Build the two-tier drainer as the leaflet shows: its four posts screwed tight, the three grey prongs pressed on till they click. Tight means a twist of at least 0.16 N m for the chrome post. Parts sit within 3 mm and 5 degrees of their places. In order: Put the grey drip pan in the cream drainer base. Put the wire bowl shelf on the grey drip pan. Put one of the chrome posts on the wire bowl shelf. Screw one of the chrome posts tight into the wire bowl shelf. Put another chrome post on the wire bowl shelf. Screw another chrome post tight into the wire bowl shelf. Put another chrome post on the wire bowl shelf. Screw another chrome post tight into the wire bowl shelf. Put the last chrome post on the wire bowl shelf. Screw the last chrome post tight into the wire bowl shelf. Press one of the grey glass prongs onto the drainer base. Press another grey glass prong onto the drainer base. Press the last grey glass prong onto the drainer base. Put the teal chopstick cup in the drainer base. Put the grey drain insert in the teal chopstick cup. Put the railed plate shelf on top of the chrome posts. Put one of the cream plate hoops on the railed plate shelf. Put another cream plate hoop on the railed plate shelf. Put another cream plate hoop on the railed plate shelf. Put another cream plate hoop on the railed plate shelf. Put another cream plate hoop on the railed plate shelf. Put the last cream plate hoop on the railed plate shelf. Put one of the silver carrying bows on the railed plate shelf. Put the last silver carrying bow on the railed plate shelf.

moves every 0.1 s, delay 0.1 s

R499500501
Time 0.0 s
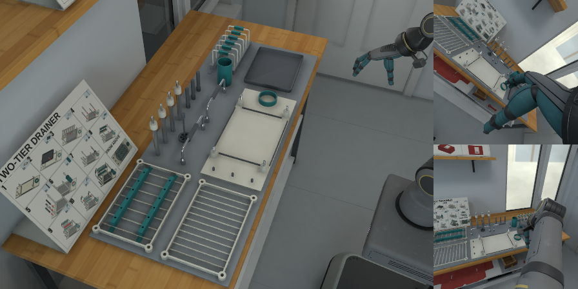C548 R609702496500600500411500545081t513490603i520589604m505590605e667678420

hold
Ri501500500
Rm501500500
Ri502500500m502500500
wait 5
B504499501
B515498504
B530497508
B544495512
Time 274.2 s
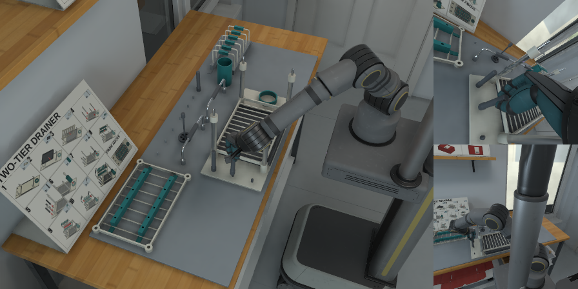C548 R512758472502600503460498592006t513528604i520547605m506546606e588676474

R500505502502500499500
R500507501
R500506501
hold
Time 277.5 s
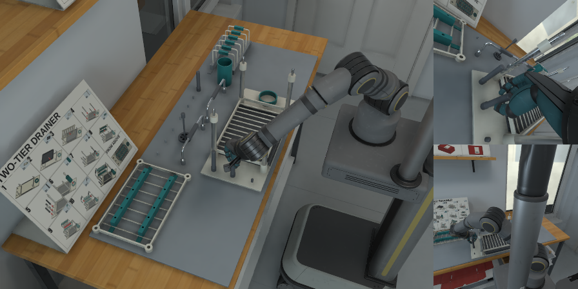C548 R512765472504600506460496591021t513521604i520555605m505554605e586680472

hold
hold
hold
R500484501
R500468501
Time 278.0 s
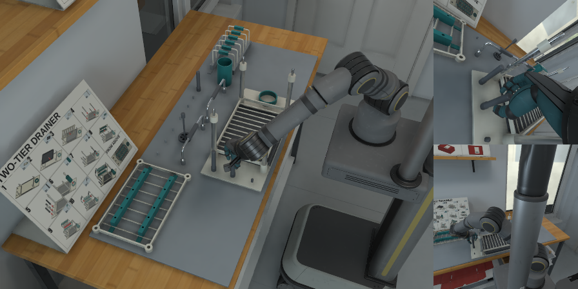C548 R512765472504600506460496591028t513519604i521559605m505560605e586680472

R500451501
R500443501
R497442502500498500500
R492446503500496500500
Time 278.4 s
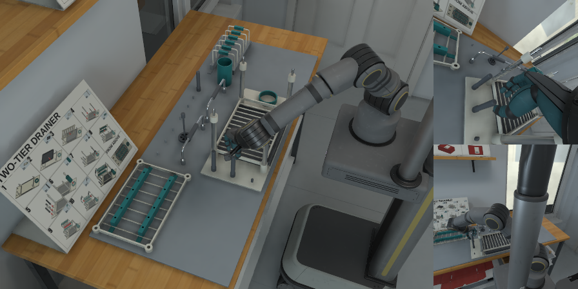C548 R512752472503600506460496591028t513519604i520559605m505560605e589675474

R482457507500490500500
R471468511499485500500
R461479514498479500500
R455487517497476500500
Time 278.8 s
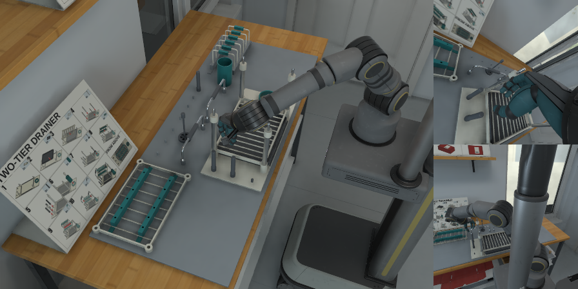C548 R506739474503600506451496587028t513519604i520559605m505560605e591672478

R451492518497474500500
R449495519497473501500
R448496519497472501500
R449496520497473501500
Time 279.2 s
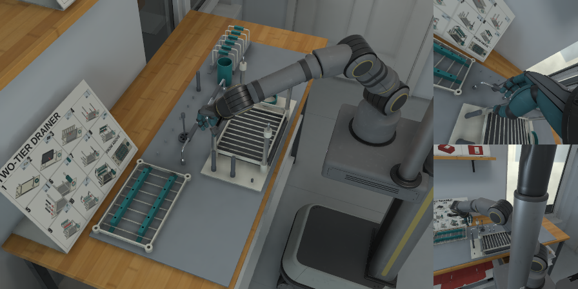C548 R492736478502600504430499571028t513519604i520559605m505560605e586674482

R452497523497474501500
R456498528497476501500
R465500538498480501500
R473503548498484502500
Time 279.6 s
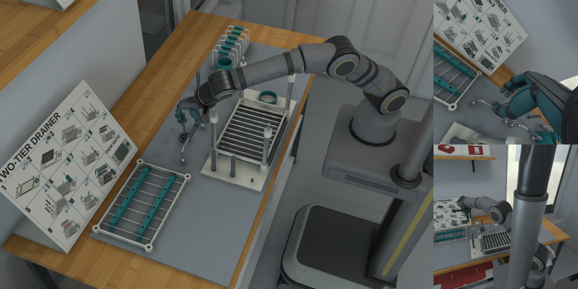C548 R477735485502600502413501550028t513519604i520559605m505560605e578679488

R484505560
R492508568499493501500
R499509574
R502510578500497500500
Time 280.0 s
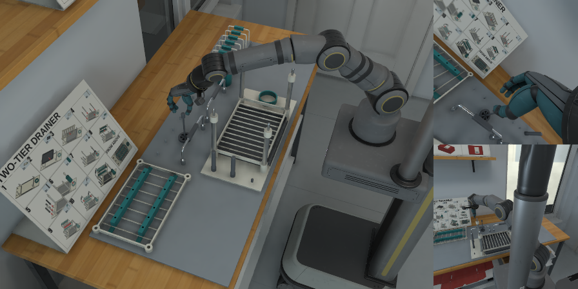C548 R472737502501600500408500539028t513519604i520559605m505560605e575680497

R503510579
R504510580500498500500
R506511579
R508511579
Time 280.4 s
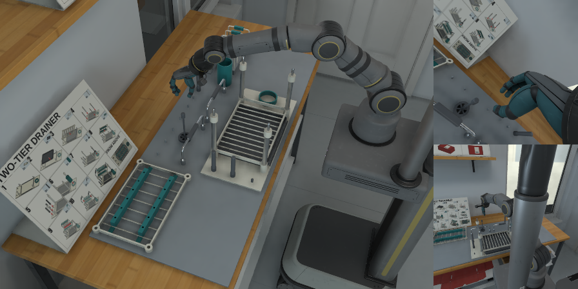C548 R472740522501600500407501537028t513519604i520559605m505560605e575681508

R511511578
R513512578
R515512578
R516512577
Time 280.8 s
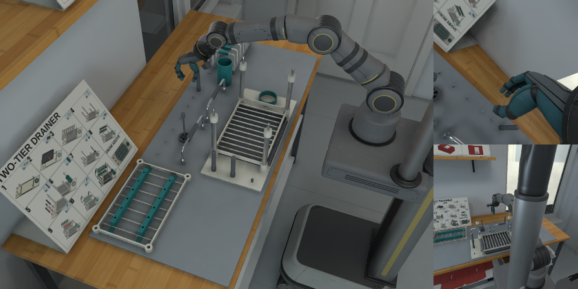C548 R475744548501600500407501536028t513519604i520559605m505560605e575683519

R517513573
R516514566
R512517552
R509520538
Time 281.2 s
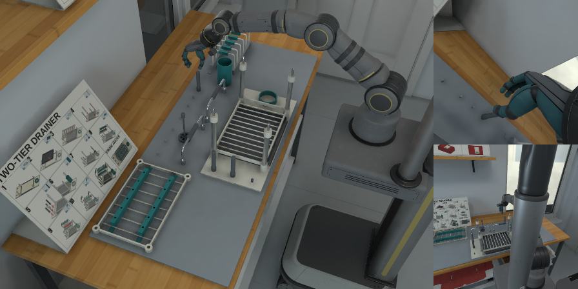C548 R480748570501600500407501536028t513519604i520559605m505560605e576688530

R505523522
R503522512
R501517505
hold
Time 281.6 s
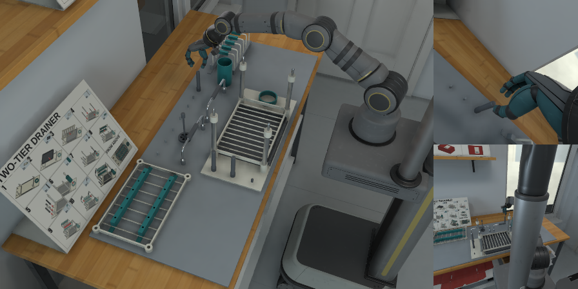C548 R481754577501600500407500536028t513519604i520559605m505560605e575693535

hold
hold
hold
hold
R501506500500499501500
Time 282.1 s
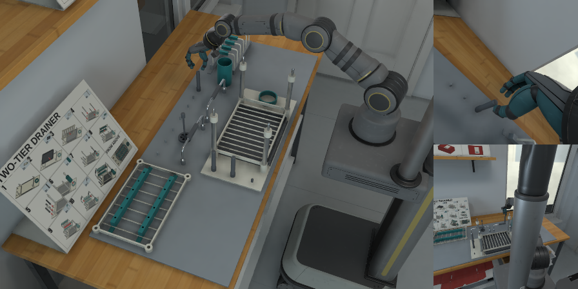C548 R481756578501600500407500537028t513519604i520559605m505560605e575694536

R502512500
R502518500
R502520501
R501520500
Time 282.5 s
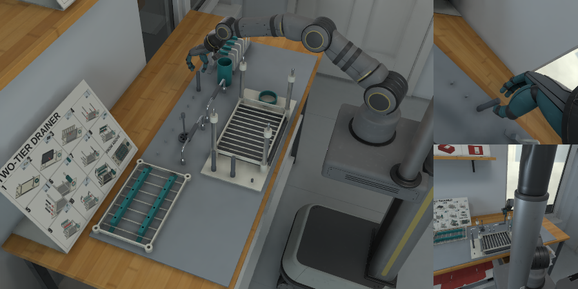C548 R482760577500600500407500536028t513519604i520559605m505560605e575694536

R500516500
R500511500
hold
hold
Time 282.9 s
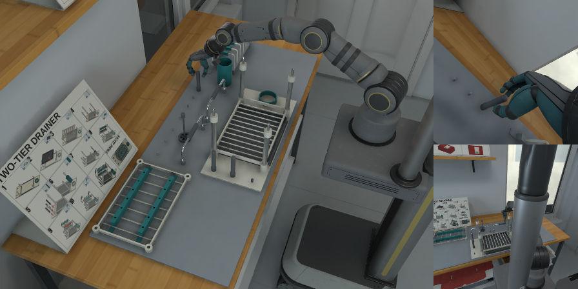C548 R482764577500600500407500536028t513519604i520559605m505560605e575696537

Rt499502500i500498500m501499500
Rt499504500i500496500m501496500
hold
Rt500503500i499496500m500496500
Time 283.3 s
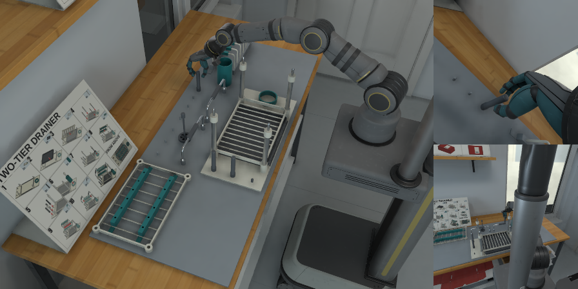C548 R482765578500600500407500536023t512522604i521556605m506558605e575697537

Rt500503500i499496500m500496500
Rt500503500i500496500m500496500
Ri500496500m500496500
Rt500503500i500496500m500496500
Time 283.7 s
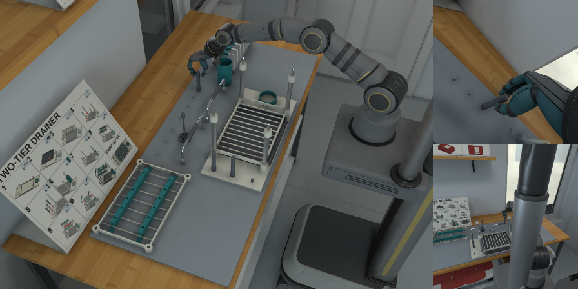C548 R482765578500600500407500536015t513525604i520552605m506553605e575697537

Rt500503500i500496500m500496500
Rt500503500i500495500m500496500
Rt500499500i500499500m500496500
Rt500501500i500499500m499500500
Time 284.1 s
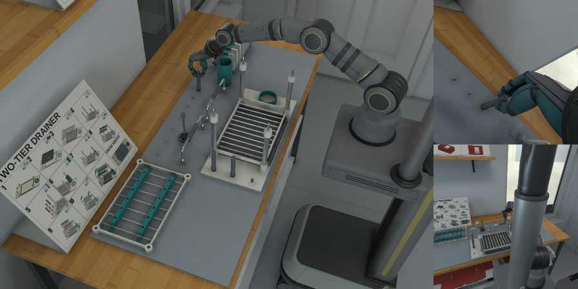C548 R482765578500600500407500536010t513527604i520548606m506549605e575697537

Rt501507498i499497499m499499499
Rt501514496i499494498m500497498
Rt501512497m500496498
Ri499494498m500495498
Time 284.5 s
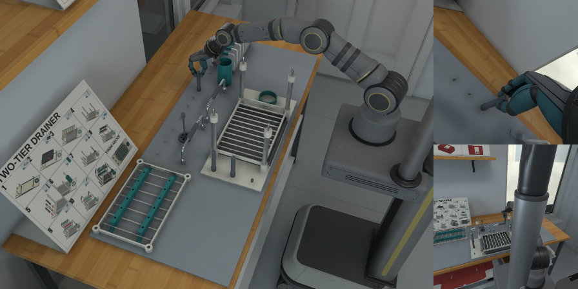C548 R482765578500600500407500536007t513528604i520548606m505549605e575697537

Rt501510497i498493498
Rm500494498
hold
Rt501511496i499493497
hold
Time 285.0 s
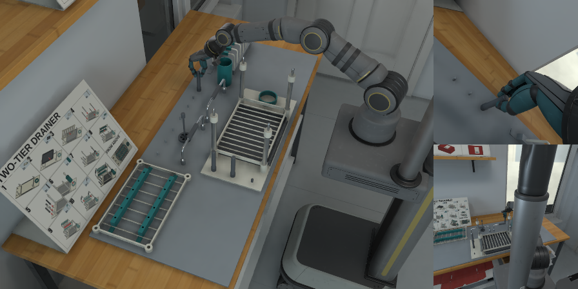C548 R482765578500600500407500536007t512528604i520547606m506548605e575697537

R501497500t502512496m499494497
R501484500t502513496
R501468500
R500449500
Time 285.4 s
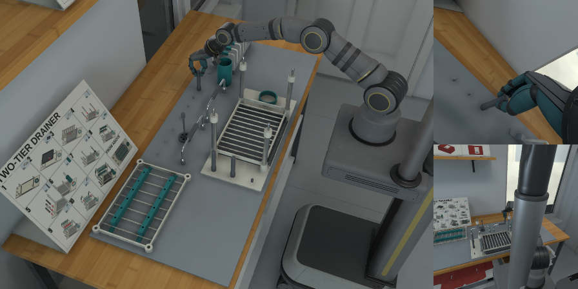C548 R482763577500600500407500536006t512529604i521546605m505548605e575696537

R500437500t502513495i498493497
R500431497t502514495m500494497
R499433491
R498444479m500493497
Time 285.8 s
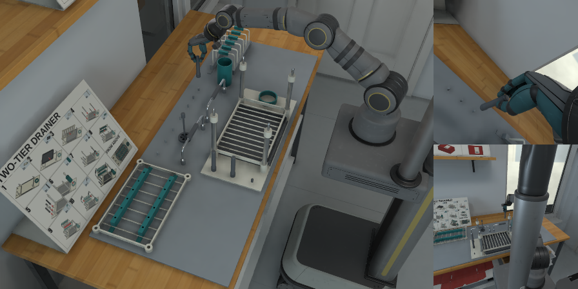C548 R482745577500600501407499536006t513529604i521546605m505548605e577691535

R496456466499501500500t502514495
R494471451
R492483439
R491492431
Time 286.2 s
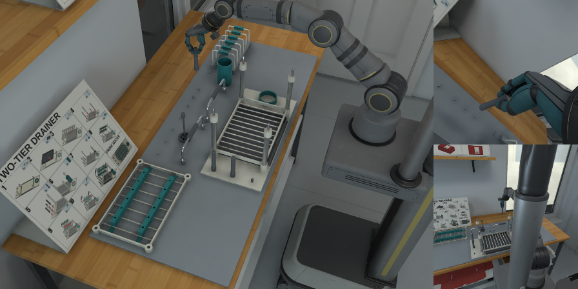C548 R481733569500600500407499536006t513529604i521546605m506548605e578685530

R490496426500501500500
R490498425
R490498424
R490498424500501500500
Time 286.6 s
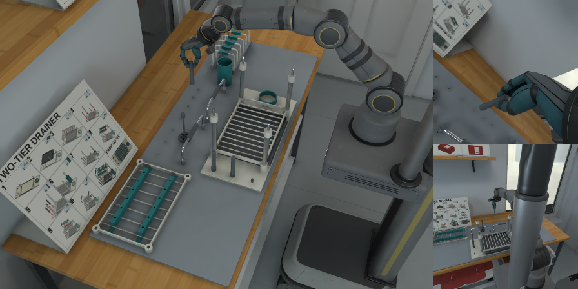C548 R477731545499600500407499537006t513529604i521546605m506548605e579679519

R490498424
R490498424500501500500
R490499424
R491498425500501500500
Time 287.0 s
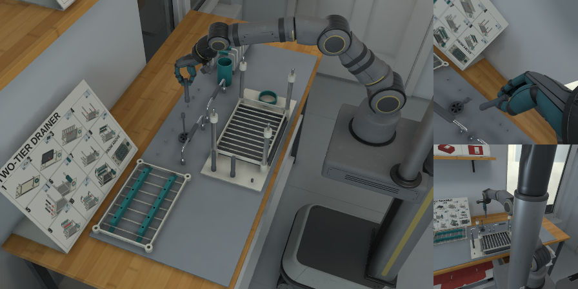C548 R474730522500600500408499538006t513529604i521546605m506548605e578677509

R492498425499502500500
R498498429500503500500
R505497434500506500500
R516497441500509500500
